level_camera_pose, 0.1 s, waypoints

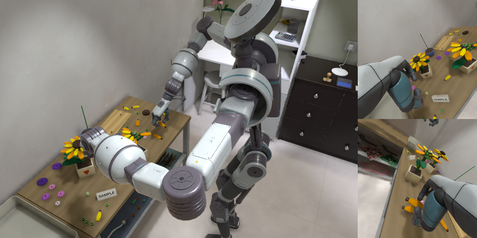R -114 1170 1342, -2 100 -1, -76 -2 -65, 11, tips 24 36 133, 26 79 135, 9 54 88. L -377 968 867, 0 100 0, 68 0 -74, 14, tips 24 -34 133, 26 -82 135, 9 -54 93. Base. Camera 1271, 0 64 77, 100 0 0
R471792585498600499424498435011t500500500i500500500m500500500 L406742467500600500568500426014t500500500i500500500m500500500 B500500500

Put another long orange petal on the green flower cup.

R460775574497600501410498457010i500499500 L405742467t499500500
